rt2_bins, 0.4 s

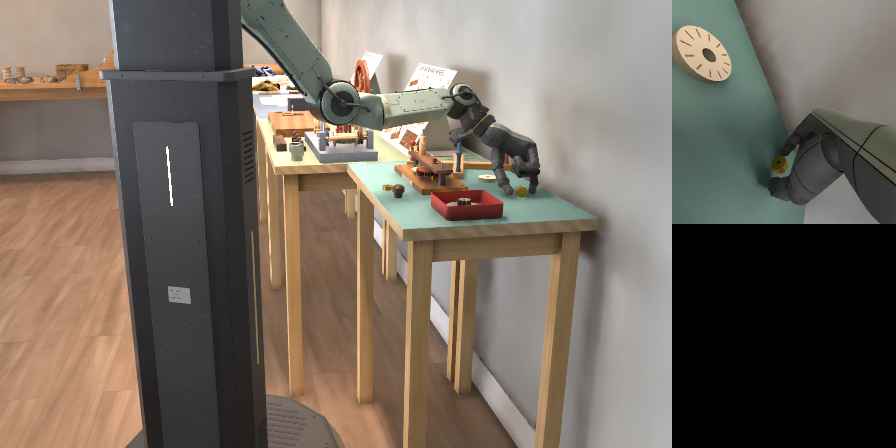R 411 -617 822, -50 -26 -83, 45 -89 0, 24, tips 19 26 149, 20 86 150, 8 52 89, -13 49 79. Base. Camera -1243 -601 1216, 92 25 -29, 26 -97 -1

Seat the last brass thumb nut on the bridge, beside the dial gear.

0 129 129 127 114 157 129 201 128 128 128 128 128 128 128 128 128 128 128 128 128 128 128
